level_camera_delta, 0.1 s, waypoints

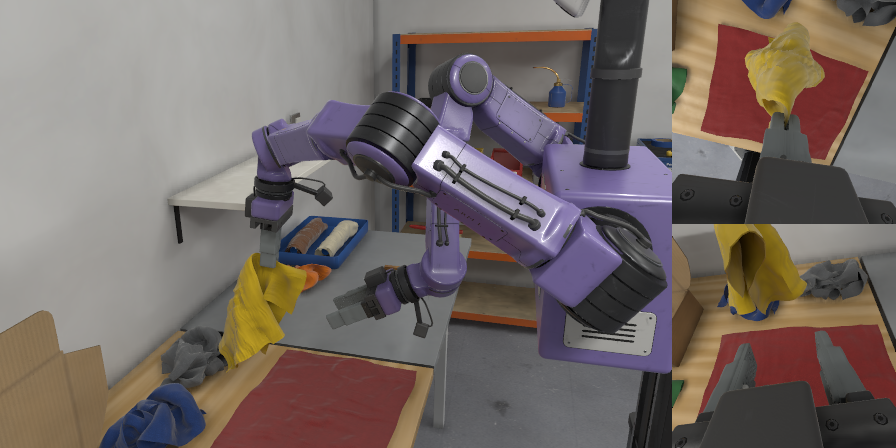R -10 503 974, -88 44 16, 18 0 98, 60. L -132 391 969, -13 99 4, 21 -1 98, 2. Base. Camera 732, -1 32 95, 100 3 0

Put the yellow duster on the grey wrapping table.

R463523494502494512497 L500500500500500500500 B500500500
